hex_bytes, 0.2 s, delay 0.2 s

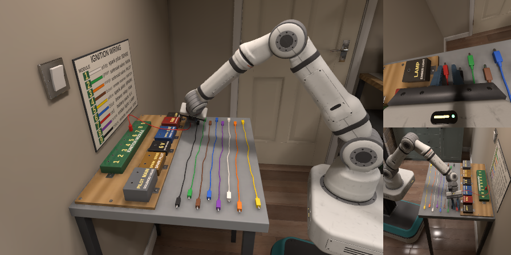R -15 480 1025, -9 67 73, 97 23 -10, 22. Base. Camera 1350, -2 46 89, 100 4 0

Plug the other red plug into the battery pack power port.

7D87D081E6EC814702CDE800800800
